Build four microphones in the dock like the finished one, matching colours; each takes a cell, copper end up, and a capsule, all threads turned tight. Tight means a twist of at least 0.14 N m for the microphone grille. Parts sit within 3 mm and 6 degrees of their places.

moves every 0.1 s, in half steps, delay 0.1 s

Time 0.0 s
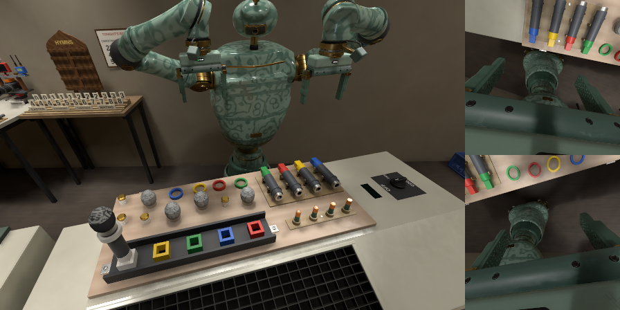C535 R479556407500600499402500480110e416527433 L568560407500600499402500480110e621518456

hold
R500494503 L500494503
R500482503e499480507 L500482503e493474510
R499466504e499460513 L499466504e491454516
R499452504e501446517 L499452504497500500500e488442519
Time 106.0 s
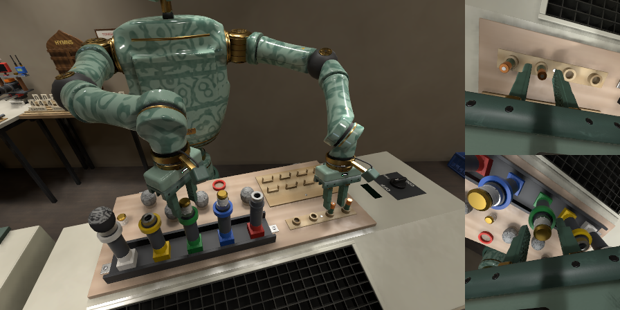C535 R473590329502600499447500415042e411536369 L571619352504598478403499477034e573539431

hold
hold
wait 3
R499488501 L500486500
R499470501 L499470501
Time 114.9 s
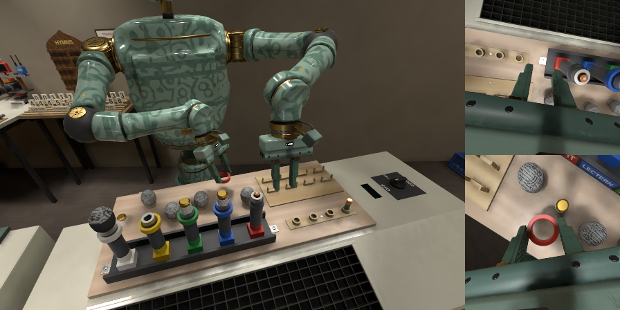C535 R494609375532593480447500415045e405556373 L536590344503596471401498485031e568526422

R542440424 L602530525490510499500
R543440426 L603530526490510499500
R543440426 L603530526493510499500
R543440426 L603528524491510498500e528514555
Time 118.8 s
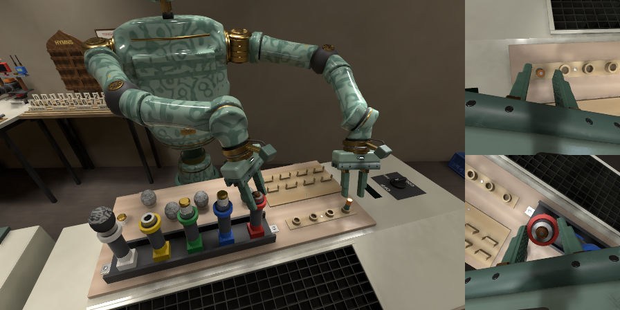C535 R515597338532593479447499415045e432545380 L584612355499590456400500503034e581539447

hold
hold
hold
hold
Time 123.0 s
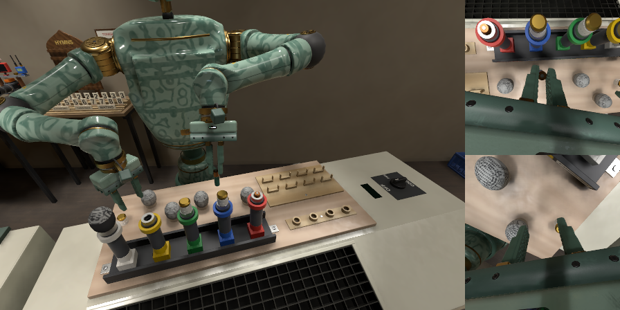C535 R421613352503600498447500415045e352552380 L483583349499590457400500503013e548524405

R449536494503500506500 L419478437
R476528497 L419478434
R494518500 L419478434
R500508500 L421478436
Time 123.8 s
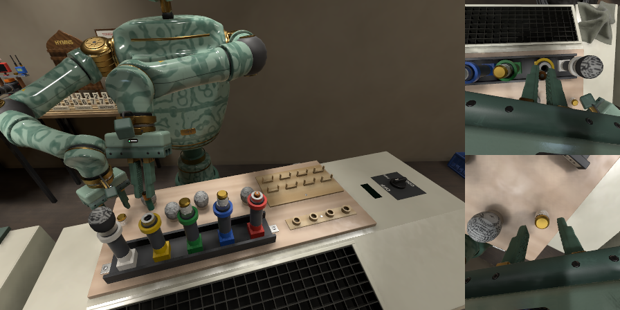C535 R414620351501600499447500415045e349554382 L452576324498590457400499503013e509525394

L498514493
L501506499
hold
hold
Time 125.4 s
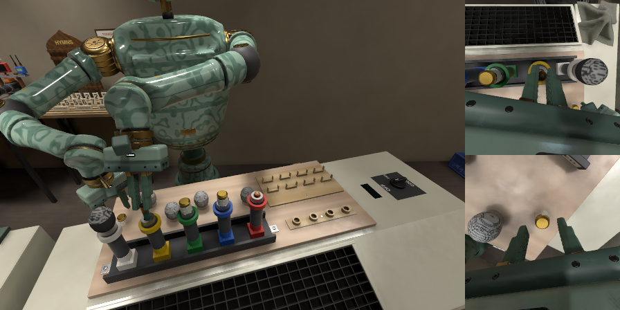C535 R414620351501600499447500415045e349554382 L451583323499590456400500503013e508529394

L500510503
L501510501
L501510501
L500510500
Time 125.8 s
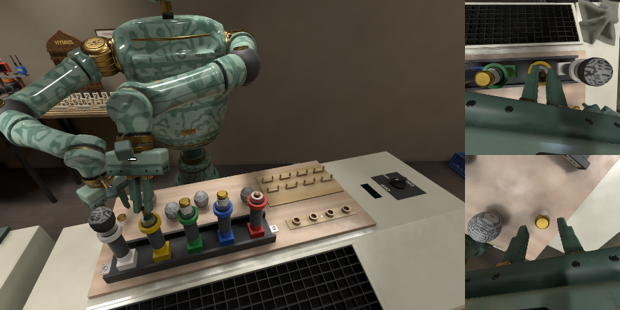C535 R414620351501600499447500415045e349554382 L451586323499590456400500503013e508531394

L499510501
L500510503
L501510501
L500510500
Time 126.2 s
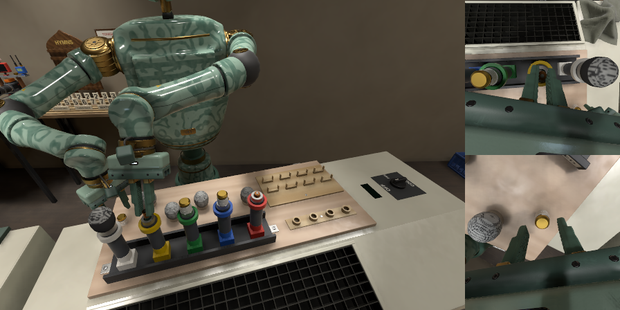C535 R414620351501600499447500415045e349554382 L451588323499590456400500503013e508532394

L500512500
L499512501
L501510501
L501510501
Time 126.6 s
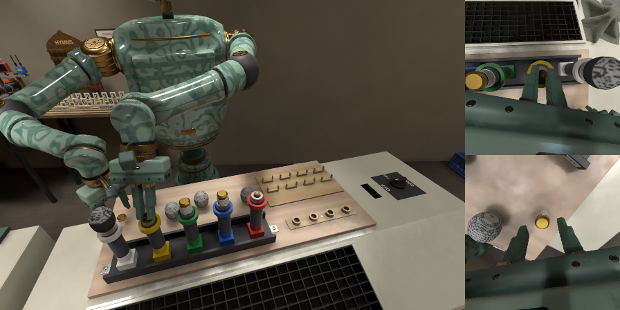C535 R414620351501600499447500415045e349554382 L451590323498590456400500503013e507533394

L501510501
L500500500
hold
hold
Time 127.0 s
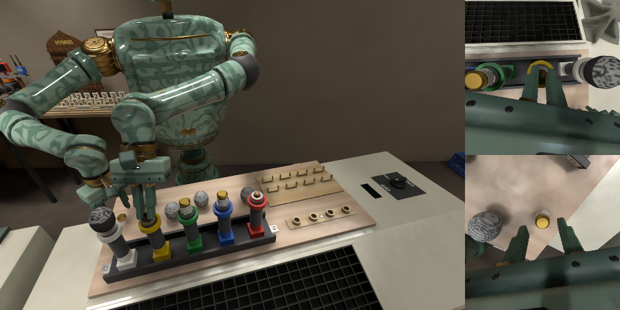C535 R414620351501600499447500415045e349554382 L451590323498590456400500503013e507534394

hold
hold
hold
R500506500 L501500501500500500517
R499516501
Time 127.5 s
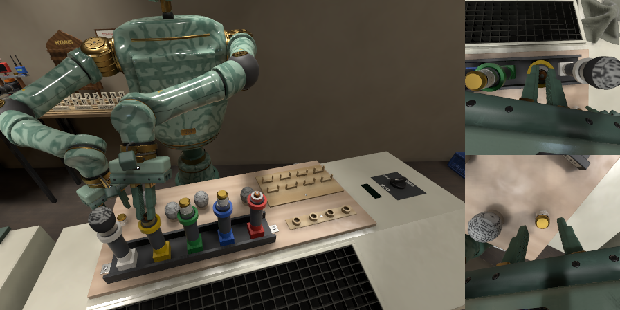C535 R414620351501600499447500415045e349555382 L451590323498590456400500503013e507534394

R500530503
R501536501 L500498500
R501530501
R499518501
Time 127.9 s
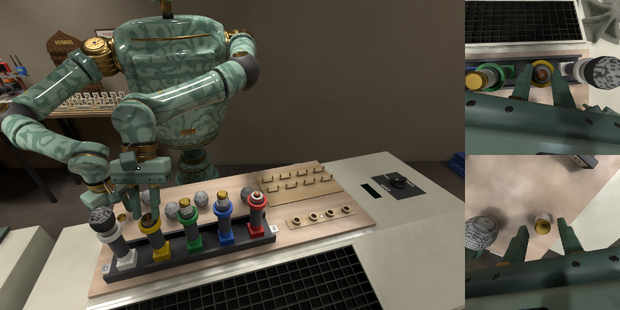C535 R414627351501600500447500415045e350558383 L451590323498590456400500503030e507534394

R499508501
R500504500
R500502500
hold
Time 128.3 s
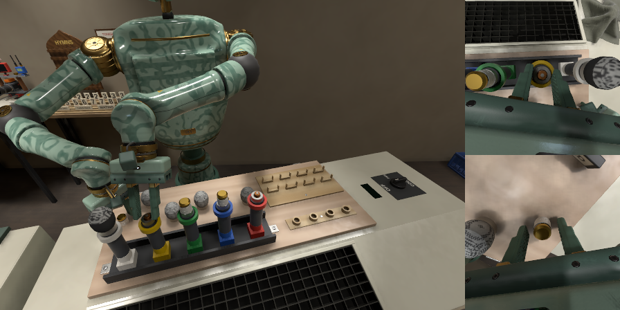C535 R414629351501600499447500415045e350559383 L451590323498590456400500503030e507533394

hold
R501498501500500500460
R501500501500500500460
R501500501500500500472
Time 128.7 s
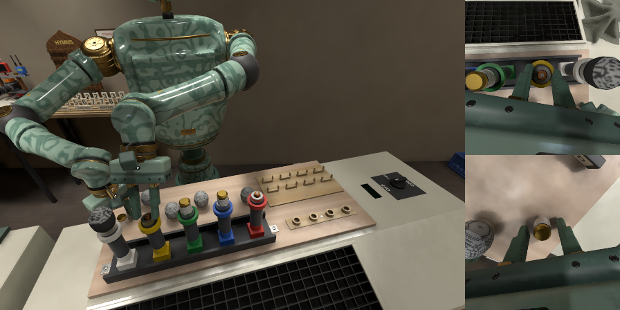C535 R414629351501600499447500415025e350559383 L451590323498590456400500503030e507533394

hold
R499500501
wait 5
L499488501
L502478504500502500500
L510476522504504498500
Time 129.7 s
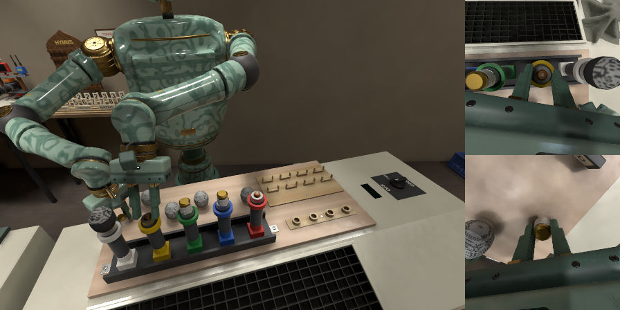C535 R414629351501600499447500415024e350559384 L451588324498590456400500503030e508532394

R501498501 L520486543508504500500
R501486501 L530508565513506498500
R504470501 L536530582515508498500
R516446501 L538540589515510498500
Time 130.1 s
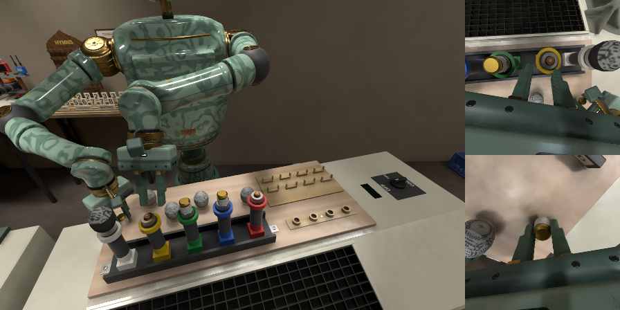C535 R414627351501600500447500415024e350557383 L456588334498592462400501507030e519531395

R533426503 L542540590517510496500
R550416502 L548544587520510496500
R562416497 L552546583520510496505
R569418484 L560550571521510498500
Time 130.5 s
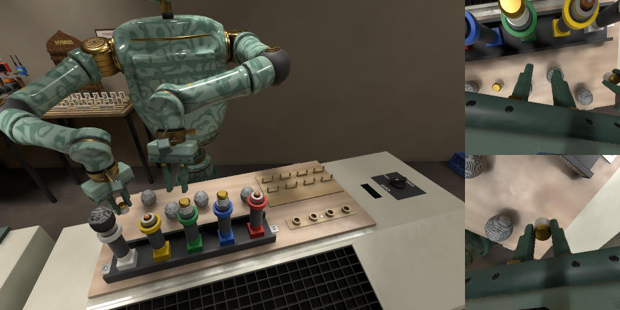C535 R422612351501600499447500415024e356550377 L465597352497596473401501515031e533533398

R568422470 L568554559522512496506
R566432452 L577556546522512496500
R564438436 L580558537522512496504
R562444429 L575556528521512495500
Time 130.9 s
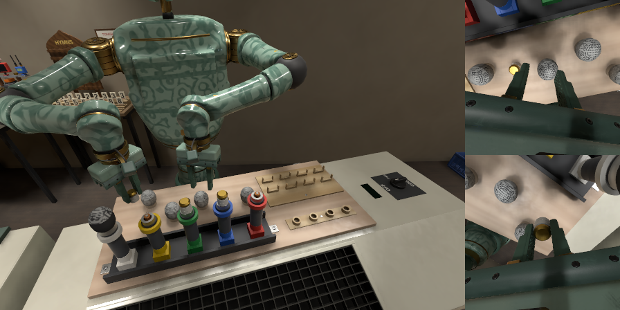C535 R436596344501600500447500415024e371542370 L480608363498599488403501523045e545539404

R560446428 L563552520520510496500
R556450429497500500500 L537540512
R549456437 L516526506504502498500
R532482459 L503514503
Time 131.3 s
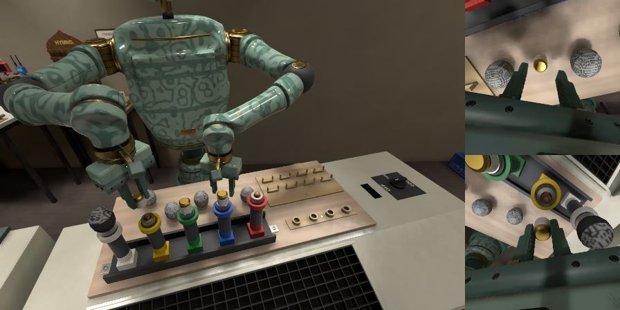C535 R449585329500600501447501415024e389535366 L491618366499600499404500529045e548544407

R515508481 L499506501
R504514493 L499502501
R500506497
R500502500
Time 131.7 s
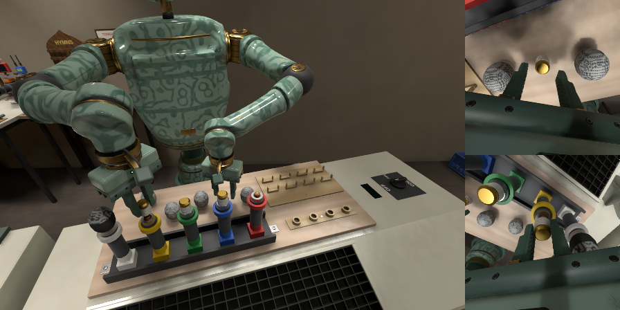C535 R452585324500600500447500415024e393536366 L491620366500600499404500529045e548545407

hold
hold
hold
R499502501
R499506501
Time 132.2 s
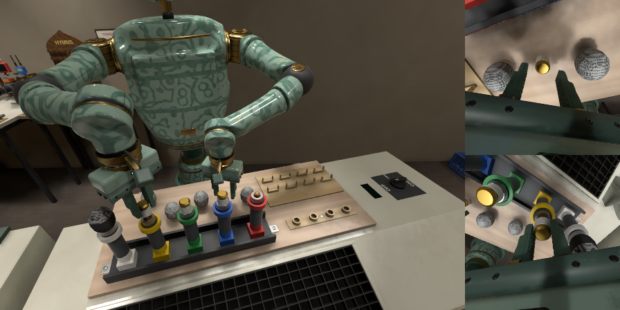C535 R452586324500600499447500415024e393536366 L491620366500600499404500529045e548545407

R499508501
R499510501
R500510500499500499500
R500510500
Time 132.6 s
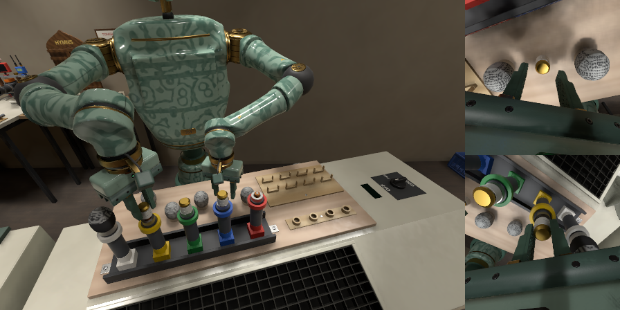C535 R452588324501600499447500415024e392537367 L491620366500600499404500529045e548545407

R500510500
R500510503
R500508503
R499506501
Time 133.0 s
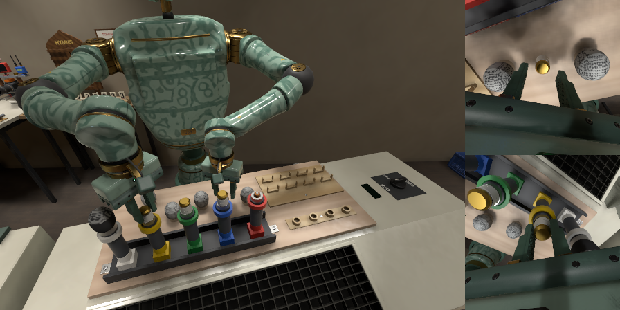C535 R452590324501600499447500415024e392538367 L491620366500600499404500529045e548545407

R500498500
hold
hold
hold
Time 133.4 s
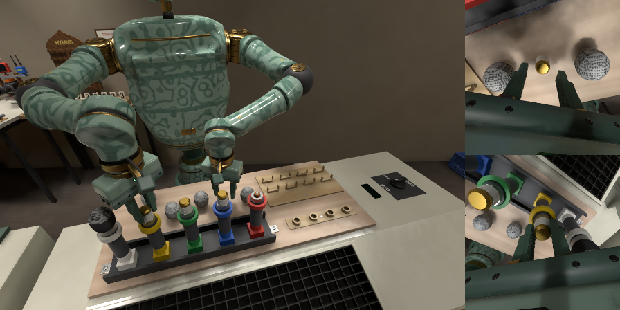C535 R452590324501600499447500415024e392538367 L491620366500600499404500529045e548545407

hold
hold
R499500501500500500518 L500506500
L501516501
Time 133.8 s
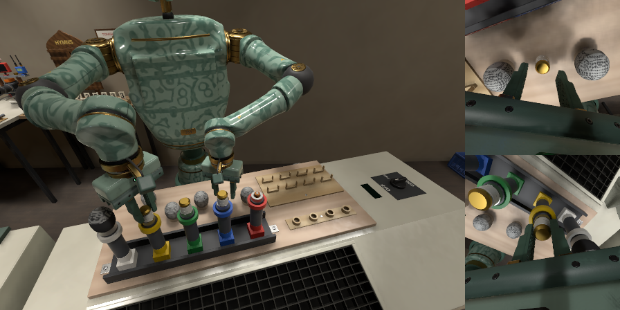C535 R452590324501600499447500415024e392538367 L491620366500600499404500529045e548545407

L500530503
L499536501
L499530501
L500518500
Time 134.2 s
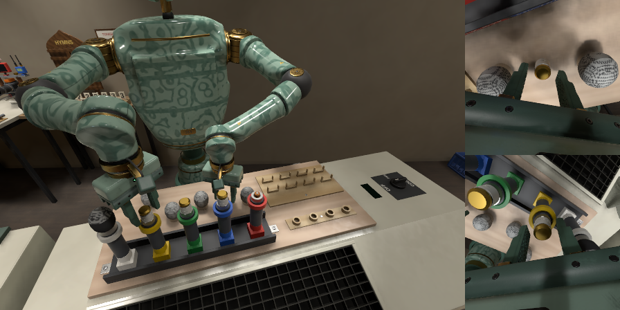C535 R452590324501600499447500415042e392538367 L491626367500600499404500529045e547549407

L501510501
hold
L500502500
hold
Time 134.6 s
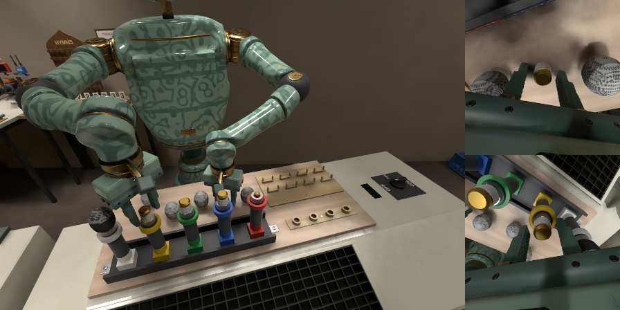C535 R452590324501600499447500415042e392538367 L492628367500600499404500529045e547550407

L499498501500500500460
L500498503500500500460
L501498501500500500460
L500500500
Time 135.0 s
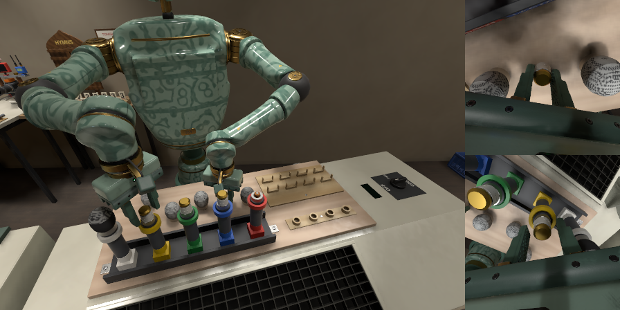C535 R452590324501600499447500415042e392538367 L491628367500600499404500529025e547550407

hold
hold
hold
R500486500 L499488501
R499470501500498500500 L499472501
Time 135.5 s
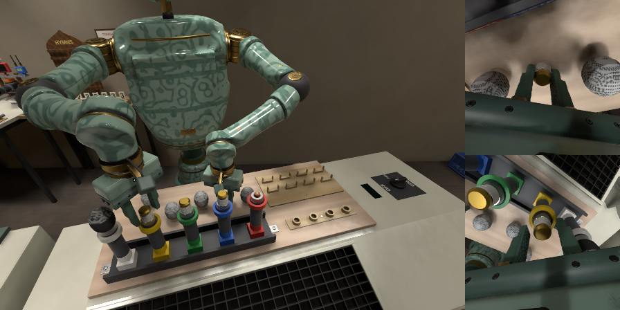C535 R452590324501600499447500415042e392538367 L491628367500600499404500529025e547550407

R499450507500490500500 L500446500
R495442517500482500500 L500424500
R482470543500474500500 L503410497
R471510571501466501500 L507404493
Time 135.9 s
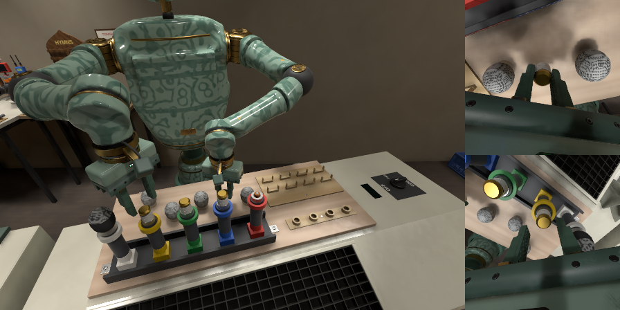C535 R451580327501600499455499411042e388533366 L491616366500600499404500529025e549541407

R463534585501464501500 L516406477
R464536587501464501500 L531414460
R467538584503464500500 L544430446
R470538578503464500500 L551444435
